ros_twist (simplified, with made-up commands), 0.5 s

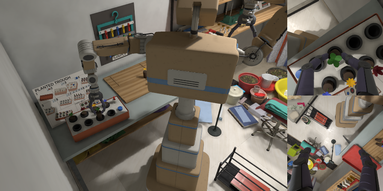R 291 -251 529, 0 0 -100, 0 100 0, 126, tips 0 -74 146, 0 74 147. L -150 556 131, -29 -11 -95, -35 94 -1, 31, tips 0 23 146, 0 -24 146. Base. Camera -975 -89 1127, 70 27 -66, 31 -95 -5

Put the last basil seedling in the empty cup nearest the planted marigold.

right_twist: {linear: {x: 0.001, y: 0.000, z: 0.000}, angular: {x: 0.00, y: 0.00, z: 0.00}}
right_gripper: {position: 0.126}
right_thumb: {thumb_x: 0.000, thumb_y: 0.000, thumb_z: 0.000}
right_index: {index_x: 0.000, index_y: 0.000, index_z: 0.000}
left_twist: {linear: {x: 0.000, y: -0.001, z: -0.063}, angular: {x: 0.00, y: 0.00, z: 0.00}}
left_gripper: {position: 0.016}
left_thumb: {thumb_x: 0.000, thumb_y: 0.013, thumb_z: 0.004}
left_index: {index_x: 0.000, index_y: -0.018, index_z: 0.006}
cmd_vel: {linear: {x: 0.000, y: 0.000}, angular: {z: 0.000}}
